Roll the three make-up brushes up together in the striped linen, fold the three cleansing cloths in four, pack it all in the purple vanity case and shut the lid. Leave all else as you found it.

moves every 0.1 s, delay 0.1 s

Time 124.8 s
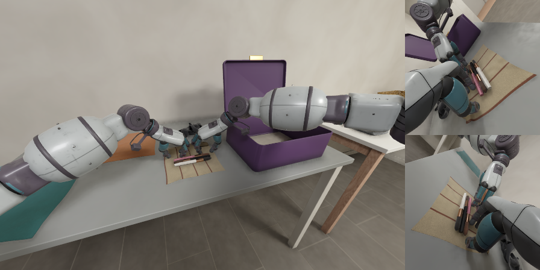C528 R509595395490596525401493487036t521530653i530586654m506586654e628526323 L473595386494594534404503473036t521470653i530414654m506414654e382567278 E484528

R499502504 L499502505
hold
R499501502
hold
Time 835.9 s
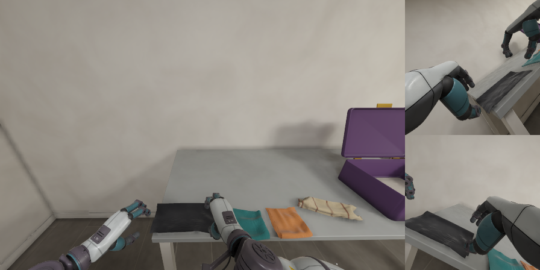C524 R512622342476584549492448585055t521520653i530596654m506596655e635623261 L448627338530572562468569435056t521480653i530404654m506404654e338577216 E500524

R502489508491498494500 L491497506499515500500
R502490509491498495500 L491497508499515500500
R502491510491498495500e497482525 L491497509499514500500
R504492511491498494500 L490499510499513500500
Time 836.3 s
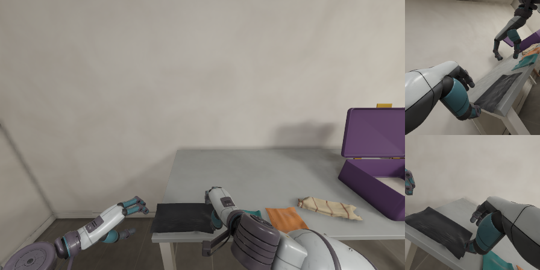C524 R513618345482591537485461591055t521520653i530596654m506596655e634617271 L444625340542573554454568443056t521480653i530404654m506404654e338575213 E500524

R504492512491498494500 L490499510499513500500e523561488
R504493513491498494500 L491499512500514500500e523552500
R504494515491498494500 L493499513500514501500e518537513
R505496515492498495500 L495498513499513500500e513524520
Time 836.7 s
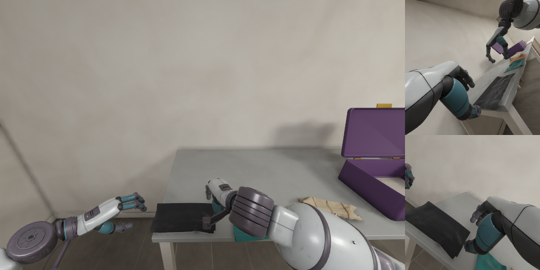C524 R515615349490596524479474594055t521520653i530596654m506596655e632610281 L441625344551574544444568453056t521480653i530404654m506404654e346598209 E500524

R504498514493498496500 L496499513499512500500
R504498511495499496500 L496499511500509500500
R503499508496499497500 L497500508500507500500
R502500504
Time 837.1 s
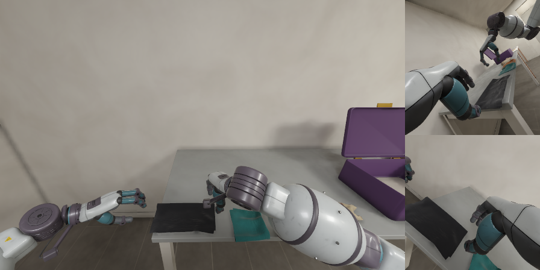C524 R517614354496599515476484596055t521520653i530596654m506596655e630605287 L439625349557574535437567462056t521480653i530404654m506404654e351606217 E500524

L500499502
R500499500500500500500
hold
hold
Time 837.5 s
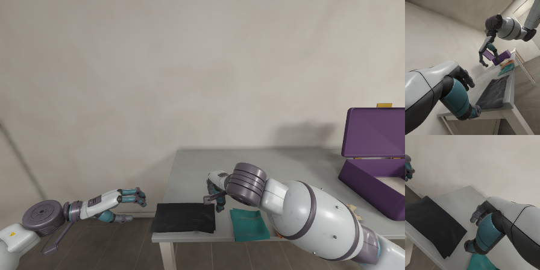C524 R517614355496599514475486596055t521520653i530596654m506596655e629604288 L439624350558574534436567463056t521480653i530404654m506404654e352607220 E500524

L501501502500503500500
L503501504500505499500
L504503507501508497500
L505506509501511496500
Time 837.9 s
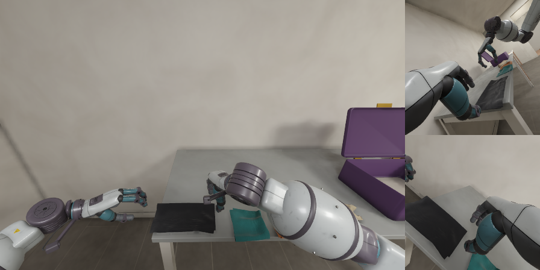C524 R517614355496599514475486596055t521520653i530596654m506596655e629604288 L440625351560573531435568466056t521480653i530404654m506404654e353608222 E500524

L507509509501512495500
L507510509501512495500
L507512508501512495500
L506512508501512496500
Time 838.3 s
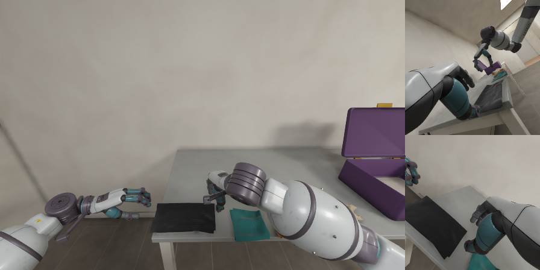C524 R517614355496599514475486596055t521520653i530596654m506596655e629604288 L443628354570568521435574479056t521480653i530404654m506404654e361617231 E500524

L507514507501512496500
L507515507501511496500
L507521506500510496500
L506526506500509496500
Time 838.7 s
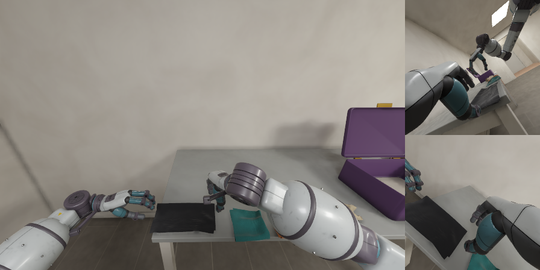C524 R517614355496599514475486596055t521520653i530596654m506596655e629604288 L446634356577562510438578492056t521480653i530404654m506404654e369623243 E500524

L508526505500508496500
L510522504500507497500
L514515502500504499500e517509511
L518509500500502500500e513508505
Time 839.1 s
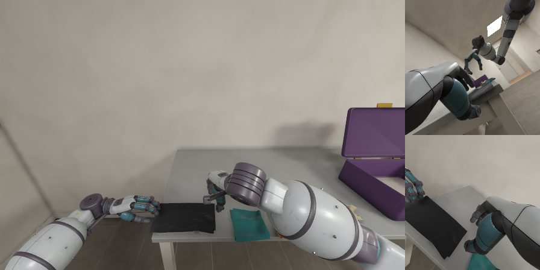C524 R517614355496599514475486596055t521520653i530596654m506596655e629604288 L450644358582558501442582498056t521480653i530404654m506404654e378627251 E500524

L517503499
L512500500
L507499500
L503500500
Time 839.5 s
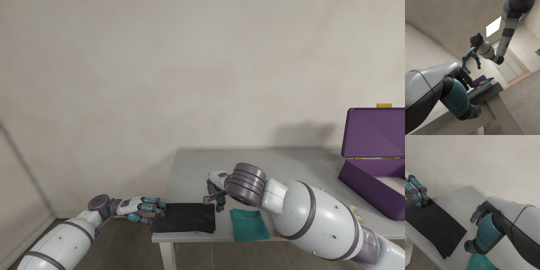C524 R517614355496599514475486596055t521520653i530596654m506596655e629604288 L456645358582558501442582499056t521480653i530404654m506404654e381630253 E500524

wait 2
L500499500
L500497500
L500494500
L500491500
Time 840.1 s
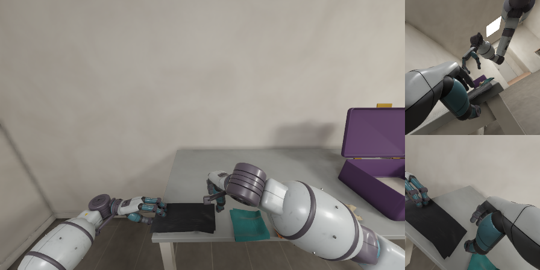C524 R517614355496599514475486596055t521520653i530596654m506596655e630604288 L457645358582558501442582499056t521480653i530404654m506404654e381630253 E500524

L500490500
L501489500
L501488500
L501488500
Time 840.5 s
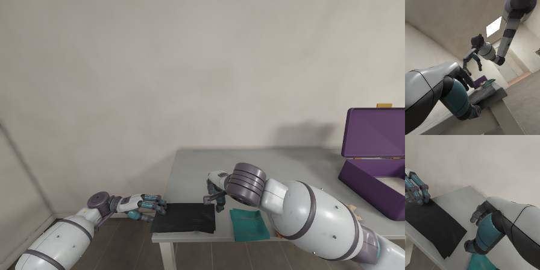C524 R517614355496599514475486596055t521520653i530596654m506596655e630604288 L457641358581558501442581499056t521480653i530404654m506404654e380629253 E500524

L501489500
L502491500t500498500i500501500m500502500
L502494500t500499500i500500501m501500500
L501496500t501493500i500504500m500502500
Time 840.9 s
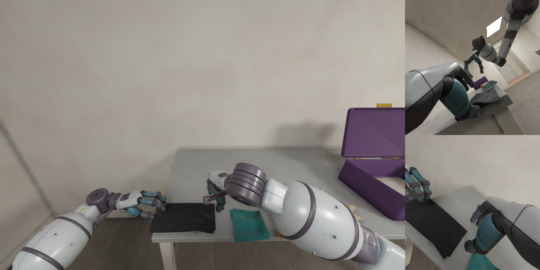C524 R517614355496599514475486596055t521520653i530596654m506596655e630604288 L457636358581558501442581499055t521480653i530404654m506404654e379628253 E500524

Lt500500501i500501500
Lt500499500i500502499m500501500
Lt500492499i500507499m500503499
Lt500499500i500501500m500501500
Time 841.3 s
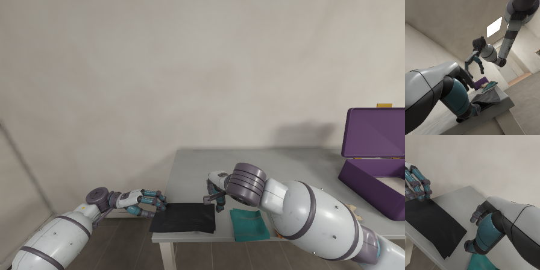C524 R517614355496599514475486596055t521520653i530596654m506596655e630604288 L458635358581558501442581499051t522477653i530406654m506406654e379627253 E500524

Lt500497500i500503500m500504500
Li500502501m500504501
Li500501500m500500501
Lt501489498i500506499m500502499
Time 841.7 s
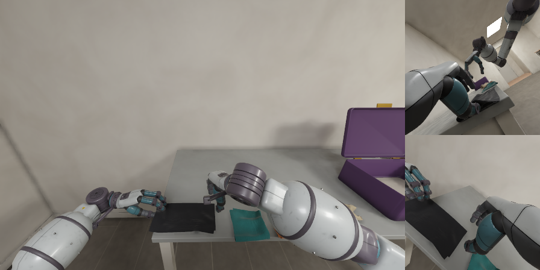C524 R517614355496599514475486596055t521520653i530596654m506596655e630604288 L458635358582558501442582499043t522473653i530410654m506410654e379627253 E500524

Lt499500500i500502500m500502500
L500501500t500499501i500503501m500505500
Lt499500501i500503500m500504500
L500502500i500505500m500505500
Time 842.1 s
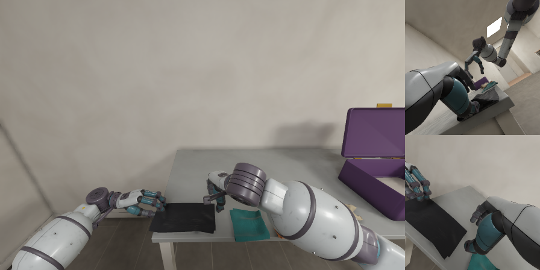C524 R517614355496599514475486596055t521520653i530596654m506596655e630604288 L458635358582558501442582499037t521470653i530414655m506412655e379627253 E500524

L500502500t500495500i500506500m500505500
L500502500t500496500m500505500
L500502500t500495500i500505500m500506500
Lt500493500i500506500m500505500
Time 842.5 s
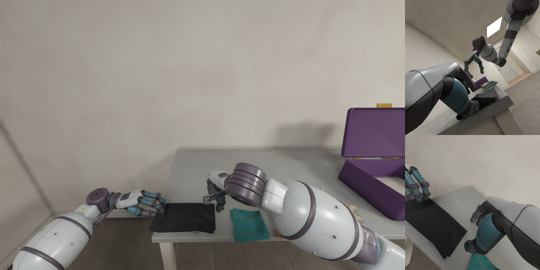C524 R517614355496599514475486596055t521520653i530596654m506596655e630604288 L458636358582558501442582499026t521466653i530420655m506418654e379628253 E500524

L499501500t500496500i500506500m500505500
Lt500496500i500506500m500505500
Lt500496500i500506500m500505500
Lt500495500i500506500m500505500
